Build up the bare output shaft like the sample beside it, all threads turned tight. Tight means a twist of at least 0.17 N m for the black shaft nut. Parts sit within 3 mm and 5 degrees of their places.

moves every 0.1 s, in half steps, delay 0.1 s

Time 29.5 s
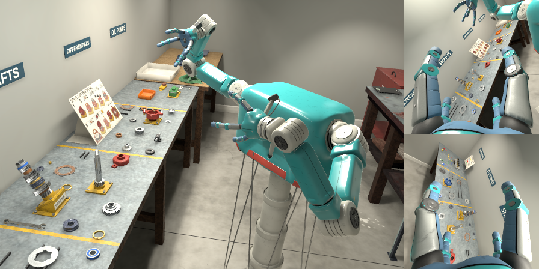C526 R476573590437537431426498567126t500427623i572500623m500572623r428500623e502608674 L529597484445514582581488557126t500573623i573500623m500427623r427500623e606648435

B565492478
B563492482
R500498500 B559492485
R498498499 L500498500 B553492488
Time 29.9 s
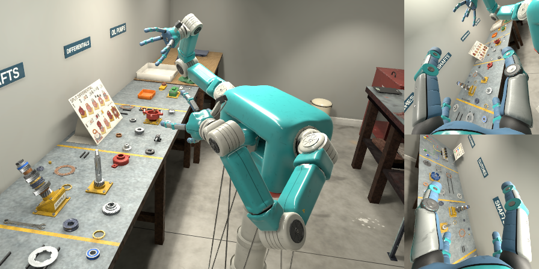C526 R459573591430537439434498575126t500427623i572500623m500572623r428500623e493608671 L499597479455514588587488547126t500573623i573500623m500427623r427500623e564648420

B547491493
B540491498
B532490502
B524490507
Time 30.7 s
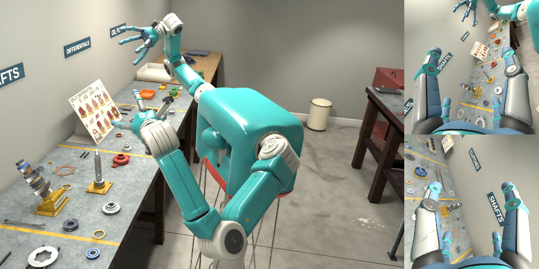C526 R437573590424537446441498581126t500427623i572500623m500572623r428500623e479608666 L465597475463514592592488538126t500573623i573500623m500427623r427500623e525648410

B499491520
B498491531
R501498498 B497492539
L503498497 B498493544
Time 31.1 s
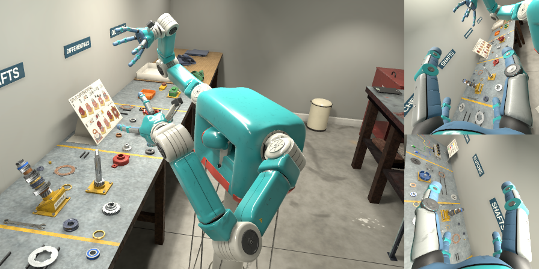C526 R433573583428537441436498577126t500427623i572500623m500572623r428500623e470608661 L470597470457514589589488545126t500573623i573500623m500427623r427500623e534648409

B498495551
R498498499 B498496560
B498497566
R501498498 B499499570
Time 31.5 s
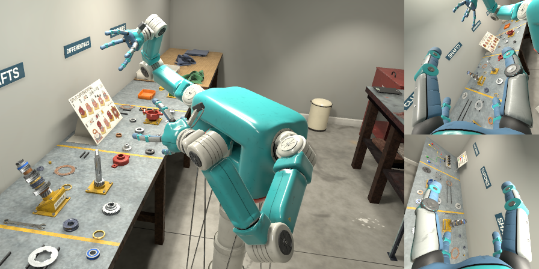C526 R427573562440537429423498564126t500427623i572500623m500572623r428500623e452607649 L484597458442514580579488560126t500573623i573500623m500427623r427500623e554648409

B500501574
L501498498 B500503578
B501505582
B501507582
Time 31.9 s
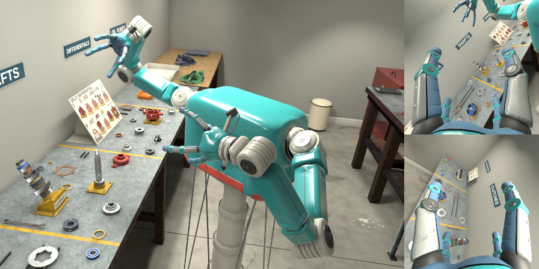C526 R424573536457537418411498546126t500427623i572500623m500572623r428500623e431607627 L503597446426514566564488576126t500573623i573500623m500427623r427500623e581648414

R501498498 B501509581
B501511580
B502514578
B501516571
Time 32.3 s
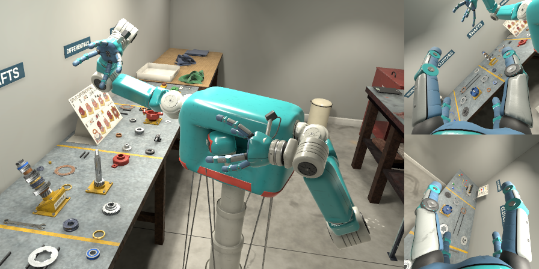C526 R428573506478537410403498523126t500427623i572500623m500572623r428500623e411607596 L525597438412514545544488589126t500573623i573500623m500427623r427500623e609648426

B500518560
B498520553
R500496506 B498522549
B497524546
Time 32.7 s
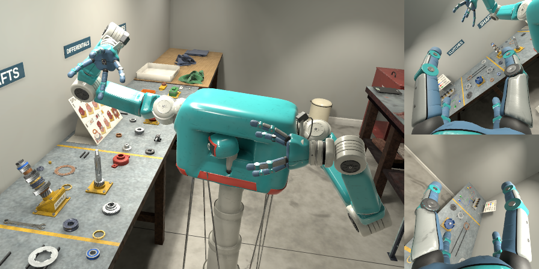C526 R435573482496537407400498503126t500427623i572500623m500572623r428500623e401607565 L543597434405514527526488596126t500573623i573500623m500427623r427500623e630648440

B496525541
B496526535
L498496506 B496528530
B496529518
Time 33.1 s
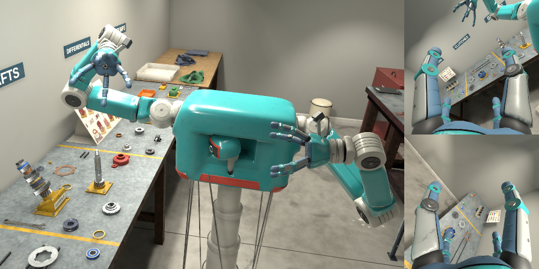C526 R441573469507537407400498492126t500427623i572500623m500572623r428500623e398607546 L554597434402514516515488598126t500573623i573500623m500427623r427500623e640648450

R499498502
B491530509
L500496506 B480530506
B467528517
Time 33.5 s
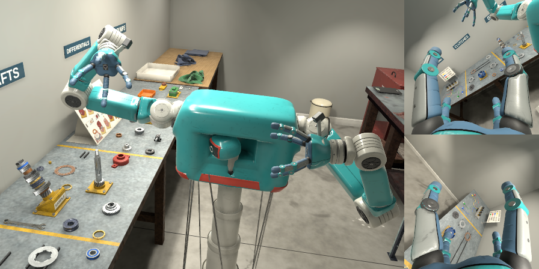C526 R440573470506537407400498493126t500427623i572500623m500572623r428500623e398607547 L554598434402514517515488598126t500573623i573500623m500427623r427500623e640648452

B456526523
B447525524
B442524525
B440523525
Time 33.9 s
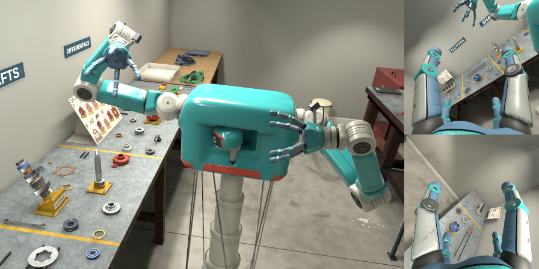C526 R444573493505537407400498494126t500427623i572500623m500572623r428500623e402607567 L557597456403514518517488598126t500573623i573500623m500427623r427500623e643648469

B440522526
B444521526
B451520526
B462519527
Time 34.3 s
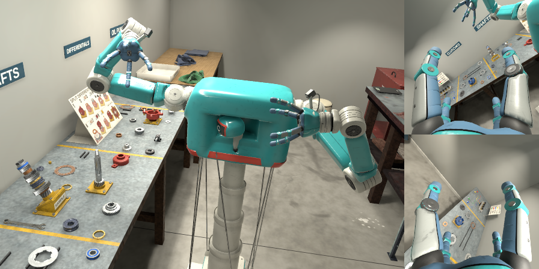C526 R449573515505537407400498494126t500427623i572500623m500572623r428500623e406607591 L561597478403514518516488598126t500573623i573500623m500427623r427500623e648648493

B474519527
B487519527
hold
hold
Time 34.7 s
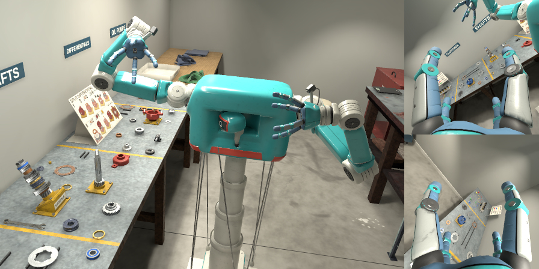C526 R452573525507536407400498492126t500427623i572500623m500572623r428500623e409607599 L566597490402514516514488598126t500573623i573500623m500427623r427500623e652648507

L498498499
hold
hold
hold
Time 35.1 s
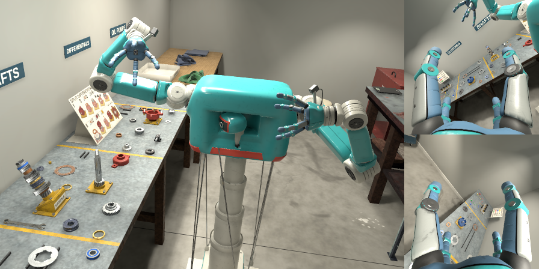C526 R454573522509537407401498489126t500427623i572500623m500572623r428500623e408607595 L568597490402514513512488599126t500573623i573500623m500427623r427500623e654648509

hold
hold
hold
B500500500
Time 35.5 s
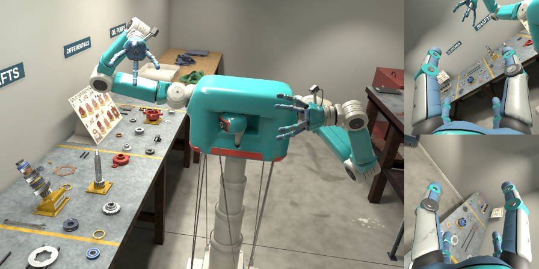C526 R454573521509537408401498489126t500427623i572500623m500572623r428500623e408607595 L568597489402514513512488599126t500573623i573500623m500427623r427500623e654648509

hold
R499500497500500504500
R495500496500498506500
R495502496500498511500
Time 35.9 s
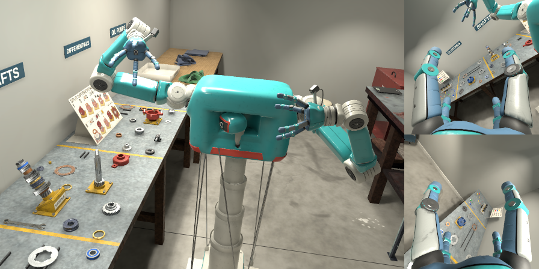C526 R454573520509537408401495489126t500427623i572500623m500572623r428500623e408607596 L568597489402514513512488599126t500573623i573500623m500427623r427500623e654648509

R492504493500498515500
R489504489499496519500
R488506487499496523500
R485510483500496526500
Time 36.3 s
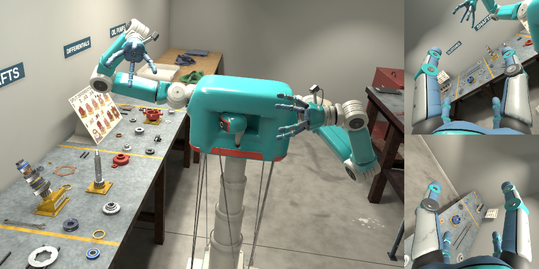C526 R452575518507538408402483486126t500427623i572500623m500572623r428500623e408608595 L569597489402514513512488599126t500573623i573500623m500427623r427500623e654648509

R483510482500494530500
R482512482502494533500e499508493
R480514479502492538500e499508493
R479516476504492543500e498506495
